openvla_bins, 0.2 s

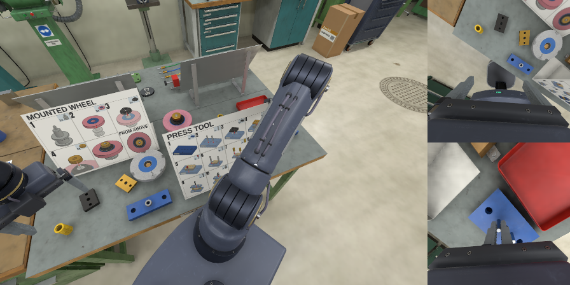R 319 -76 888, -1 58 81, 20 -79 57, 9. L -361 150 408, 0 58 82, 62 -64 45, 110. Base. Head -52 55. Camera 739, 0 -58 -82

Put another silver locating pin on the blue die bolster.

128 130 131 128 128 128 0 128 128 128 128 128 128 255 128 128 128 128 128
